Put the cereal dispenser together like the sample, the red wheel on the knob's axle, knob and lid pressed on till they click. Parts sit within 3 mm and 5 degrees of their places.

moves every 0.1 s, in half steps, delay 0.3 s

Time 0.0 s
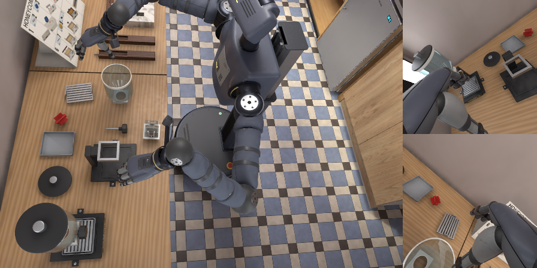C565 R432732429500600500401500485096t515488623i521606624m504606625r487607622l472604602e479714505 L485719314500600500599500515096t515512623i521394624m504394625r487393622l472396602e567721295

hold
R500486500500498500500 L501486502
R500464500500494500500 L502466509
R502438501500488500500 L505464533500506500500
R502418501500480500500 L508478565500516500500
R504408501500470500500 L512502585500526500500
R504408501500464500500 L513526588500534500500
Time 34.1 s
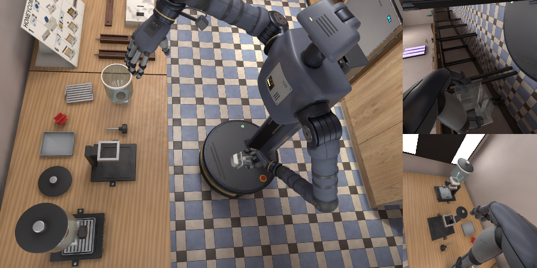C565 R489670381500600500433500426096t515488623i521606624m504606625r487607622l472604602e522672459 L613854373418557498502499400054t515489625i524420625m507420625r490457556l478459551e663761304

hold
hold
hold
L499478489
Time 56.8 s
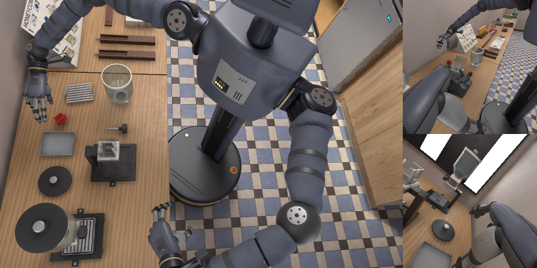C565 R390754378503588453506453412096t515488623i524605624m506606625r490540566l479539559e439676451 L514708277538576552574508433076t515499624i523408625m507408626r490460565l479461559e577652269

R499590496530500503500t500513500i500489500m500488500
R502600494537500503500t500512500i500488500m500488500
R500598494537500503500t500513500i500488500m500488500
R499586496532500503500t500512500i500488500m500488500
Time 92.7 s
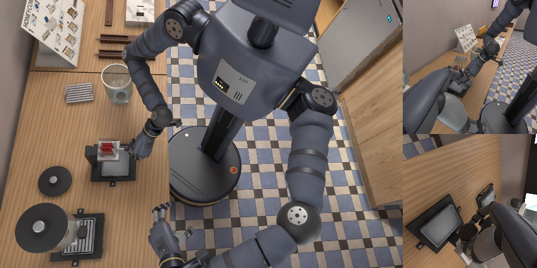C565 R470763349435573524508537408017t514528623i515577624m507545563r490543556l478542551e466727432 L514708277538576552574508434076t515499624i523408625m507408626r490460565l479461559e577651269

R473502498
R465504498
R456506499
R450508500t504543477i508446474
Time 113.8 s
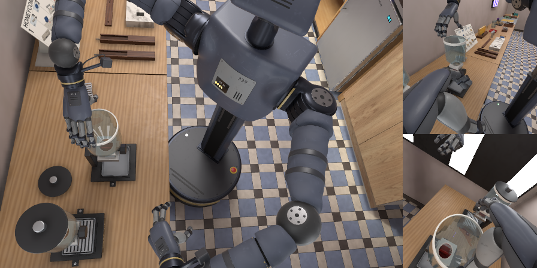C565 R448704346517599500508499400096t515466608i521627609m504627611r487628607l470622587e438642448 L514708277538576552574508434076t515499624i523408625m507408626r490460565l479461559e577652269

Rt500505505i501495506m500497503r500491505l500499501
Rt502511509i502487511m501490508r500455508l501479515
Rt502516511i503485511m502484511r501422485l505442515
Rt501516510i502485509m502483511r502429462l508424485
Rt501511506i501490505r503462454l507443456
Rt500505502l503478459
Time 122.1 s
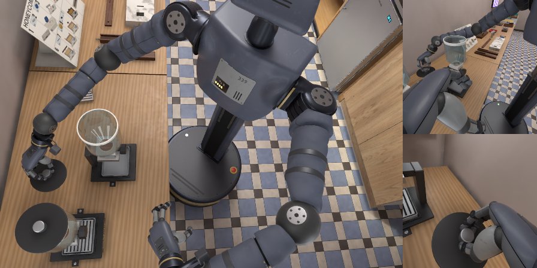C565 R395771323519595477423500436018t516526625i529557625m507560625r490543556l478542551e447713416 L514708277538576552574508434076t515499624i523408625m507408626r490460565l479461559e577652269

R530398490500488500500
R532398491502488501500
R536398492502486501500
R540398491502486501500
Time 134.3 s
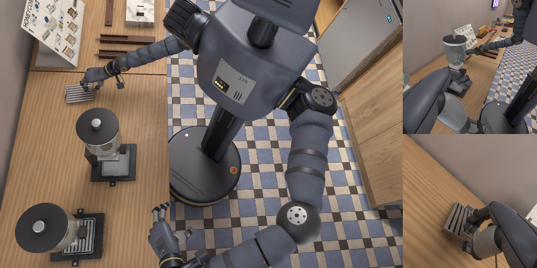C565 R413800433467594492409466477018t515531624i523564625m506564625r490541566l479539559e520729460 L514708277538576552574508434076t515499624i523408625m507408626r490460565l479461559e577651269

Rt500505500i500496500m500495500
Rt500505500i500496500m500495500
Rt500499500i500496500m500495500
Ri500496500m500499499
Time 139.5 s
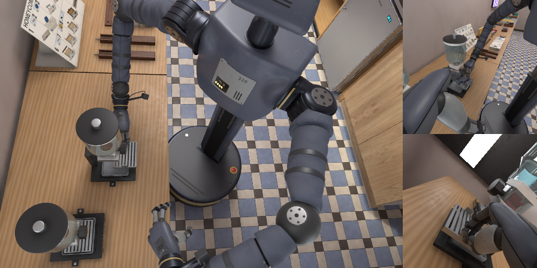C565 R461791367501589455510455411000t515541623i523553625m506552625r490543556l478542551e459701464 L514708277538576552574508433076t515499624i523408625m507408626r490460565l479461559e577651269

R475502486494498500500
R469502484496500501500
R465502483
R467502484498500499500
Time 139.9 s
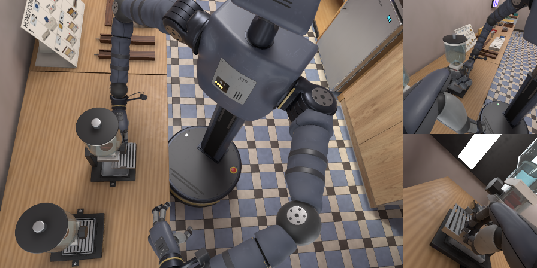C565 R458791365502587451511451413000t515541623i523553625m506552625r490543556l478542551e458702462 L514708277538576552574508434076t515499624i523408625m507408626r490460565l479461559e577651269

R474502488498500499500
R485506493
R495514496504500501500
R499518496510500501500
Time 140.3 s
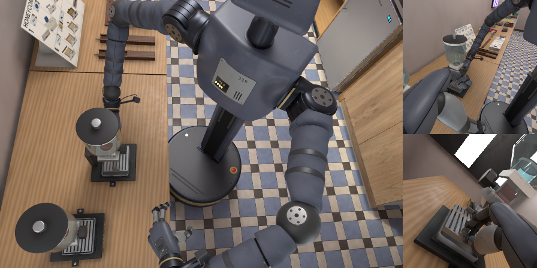C565 R451792362502587450511450414000t515541623i523553625m506552625r490543556l478542551e456704458 L514708277538576552574508433076t515499624i523408625m507408626r490460565l479461559e577651269

R499512496
hold
R499500502
hold
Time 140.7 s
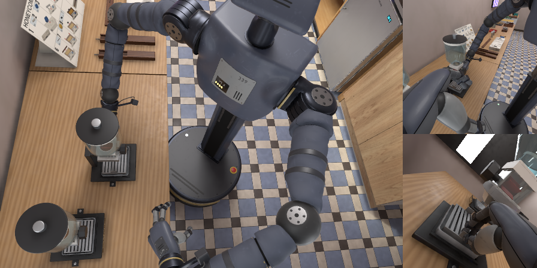C565 R450795361502589454511455412000t515541623i523553625m506552625r490543556l478542551e455705455 L514708277538576552574508433076t515499624i523408625m507408626r490460565l479461559e577651269

R501500502500500500500t505538477i496480489m498475481
R502502501502500499500t503532483i497484492m498478485r500501499
R500504500507498498500t501525488i498487494m498481487l500500499
R500502500505498497500t500517493i497492496m499485490
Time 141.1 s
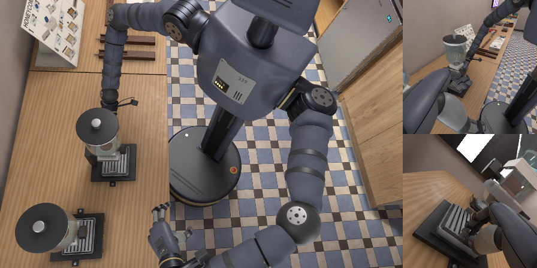C565 R450795362501589455511455411000t515541623i523553625m506552625r490543556l478542551e455705455 L514708277538576552574508434076t515499624i523408625m507408626r490460565l479461559e577651269

Rt499514495i496495498m498487492
Rt499512496i498495498m499488492l501500500
Rt499510497m498490494r500500501
Rt498510497i499495498m496491495
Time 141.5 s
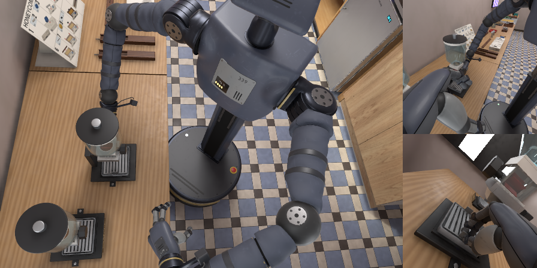C565 R450796362503591458511458410000t515540624i523554625m507552625r490543555l478542550e453704454 L514708277538576552574508434076t515499624i523408625m507408626r490460565l479461559e577651269

R502500501t499509497i499496498m497492495l500500501
R502500499
Rm500492496
Rt500508498m500493496
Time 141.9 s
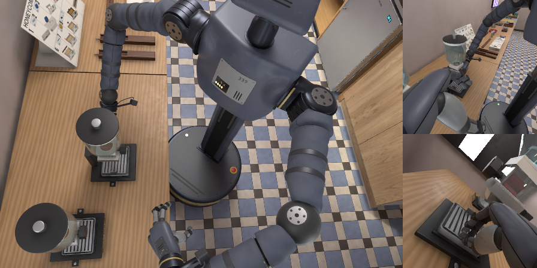C565 R450796362503591458511458410000t515539624i524554625m505552625r490543556l478542551e453704454 L514708277538576552574508434076t515499624i523408625m507408626r490460565l479461559e577651269

hold
Ri499496499
Rt500506498i499497499m500494497
Rt500502499i500499499m500498499
R500496500t500499500i500501500m500501500
R500490500496500499500t500498500i500502500m499502500
R499486502492500500500t500497500i500503500m500503500
R503484505488500498500t500496500i500504500m500504500
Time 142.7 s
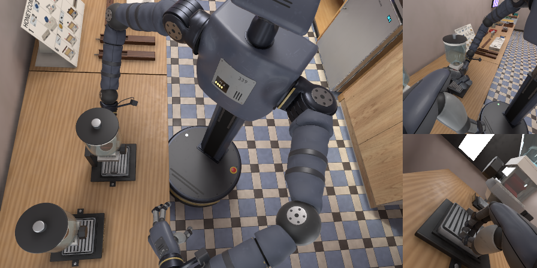C565 R450796361503590458511457410002t515538624i524556625m507554625r490543556l478542551e453704454 L514708277538576552574508433076t515499624i523408625m507408626r490460565l479461559e577651269

R508484509486500498500t500494500i500506500m500508500r500498503l501498503
R523486515490500499500r500499503l501497504
R537486524r500498506l500499503
R547484531r500499503l500499502
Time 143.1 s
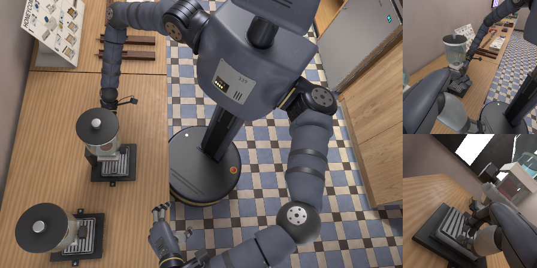C565 R451793362504587451511450414011t515533624i524560625m506559625r490543557l478542552e455704457 L514708277538576552574508434076t515499624i523408625m507408626r490460565l479461559e577651269

R554480537l500500502
R561468546r500500502
R567460556l500500502
R572468566498500499500e523458549
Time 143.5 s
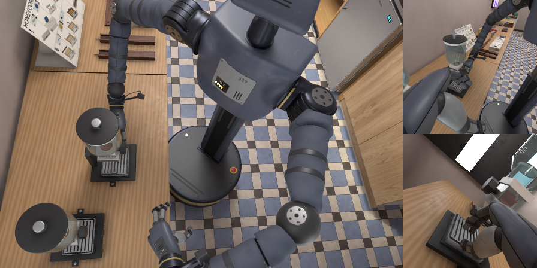C565 R460789368504586449510449415017t515531624i524563625m506563625r490541562l478540555e459701464 L514708277538576552574508434076t515499624i523408625m507408626r490460565l479461559e577652269

R575482571r500500502l500500502e527464543
R570492565
R561496554r500500502
R545498539r500499501l501500501
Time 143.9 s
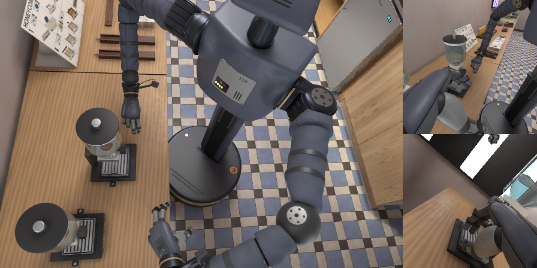C565 R475782382504586449510448415017t515531624i524563625m506563625r490541564l478540558e464692475 L514708277538576552574508433076t515499624i523408625m507408626r490460565l479461559e577652269

R528498525r500499501
R513500512
Rl500499501
hold
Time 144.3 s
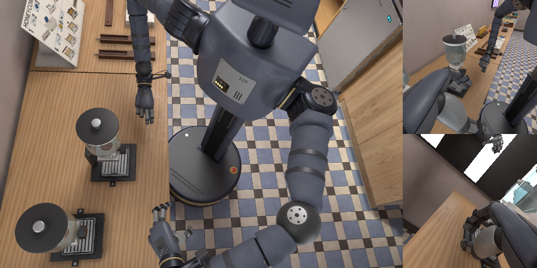C565 R485782391504586448510448415017t515531624i524563625m506563625r490540566l479540559e469689480 L514708277538576552574508434076t515499624i523408625m507408626r490460565l479461559e577652269

hold
hold
hold
hold
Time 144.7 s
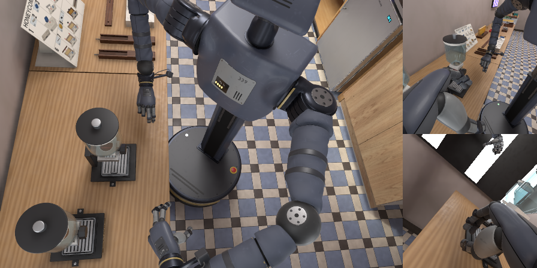C565 R486782391504586448510448415017t515531624i524563625m506563625r490540566l479539560e469689480 L514708277538576552574508434076t515499624i523408625m507408626r490460565l479461559e577652269

hold
hold
hold
hold
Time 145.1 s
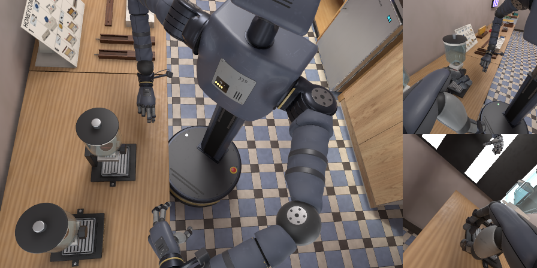C565 R486782391504586448510448415017t515531624i524563625m506563625r490540566l479539560e469689480 L514708277538576552574508434076t515499624i523408625m507408626r490460565l479461559e577652269

done
